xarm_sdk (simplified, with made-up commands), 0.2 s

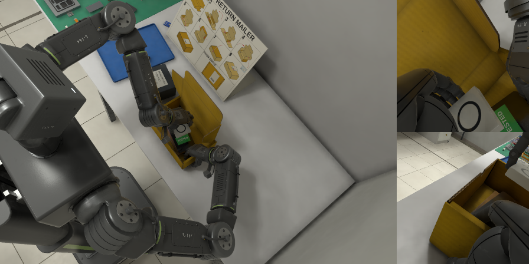R 396 -117 775, -28 -3 -96, -12 99 0, 17, tips 13 24 105, 17 54 106, 3 54 105, -11 55 102, -23 56 92. L 424 -4 861, 1 0 -100, -99 17 -1, 55, tips 12 -6 105, 18 -73 105, 3 -74 105, -10 -74 102, -23 -70 92. Base. Camera 121 -323 1934, 30 23 -93, 79 -60 11
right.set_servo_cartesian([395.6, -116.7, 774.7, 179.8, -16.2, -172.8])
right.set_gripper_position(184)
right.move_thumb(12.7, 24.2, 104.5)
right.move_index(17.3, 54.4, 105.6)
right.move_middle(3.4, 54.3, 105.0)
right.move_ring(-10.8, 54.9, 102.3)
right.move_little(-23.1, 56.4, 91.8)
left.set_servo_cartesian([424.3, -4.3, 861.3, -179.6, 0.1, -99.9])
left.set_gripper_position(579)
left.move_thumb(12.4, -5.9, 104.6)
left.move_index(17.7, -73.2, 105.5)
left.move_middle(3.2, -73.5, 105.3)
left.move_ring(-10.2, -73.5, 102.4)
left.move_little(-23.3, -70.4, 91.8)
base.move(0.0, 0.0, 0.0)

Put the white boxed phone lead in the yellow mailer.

right.set_servo_cartesian([395.6, -116.8, 774.7, 179.9, -16.2, -172.8])
right.set_gripper_position(182)
right.move_thumb(12.5, 23.9, 104.7)
right.move_index(17.3, 54.2, 105.6)
right.move_middle(3.4, 53.7, 104.8)
right.move_ring(-10.7, 54.5, 102.2)
right.move_little(-23.1, 56.1, 91.8)
left.set_servo_cartesian([426.5, -31.6, 819.3, -179.5, -0.3, -100.7])
left.set_gripper_position(421)
left.move_thumb(12.6, -18.7, 104.2)
left.move_index(17.6, -66.4, 105.5)
left.move_middle(3.5, -69.0, 104.9)
left.move_ring(-10.7, -71.1, 102.4)
